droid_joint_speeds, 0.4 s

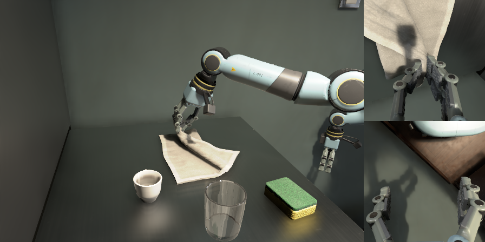R joints -10 -9 84 -9 -73 1, 288 -176 658, 0 0 -100, 0 100 0, 104. L joints 47 15 55 7 -77 -52, 691 406 966, 42 11 -90, 61 71 37, 6. Torso joints 543. Camera 286 1052 1322, 48 -78 -40, -85 -53 2

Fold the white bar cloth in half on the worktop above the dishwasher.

[0.00, 0.00, 0.00, 0.00, 0.00, 0.00, 0.00, -0.01, 0.00, -0.05, 0.00, 0.09, -0.01, 0.94, 0.000]
